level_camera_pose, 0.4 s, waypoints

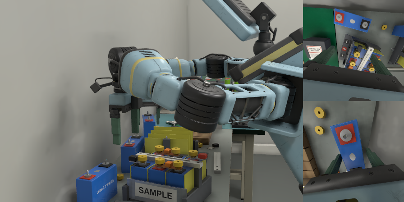R -22 437 1823, 0 100 0, -100 0 -6, 74. L -75 307 1138, 0 100 0, 37 0 93, 110. Base. Camera 511, 0 18 98, 100 2 0
R495609706500600500400500494074 L481577534500600500537500593110 B500500500

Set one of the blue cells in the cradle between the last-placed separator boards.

R495610706
